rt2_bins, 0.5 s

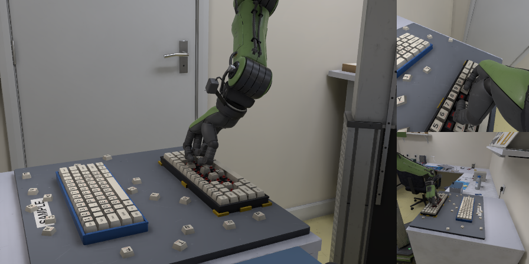R 154 -450 43, 34 -12 -93, -69 -70 -16, 14, tips 18 26 106, 17 68 107, 6 43 74, -10 40 66. Base. Camera 985 -233 364, -93 -24 -28, -25 97 1

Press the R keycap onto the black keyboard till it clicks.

0 129 127 119 129 130 126 217 128 128 128 128 128 128 128 128 128 128 128 128 128 128 128
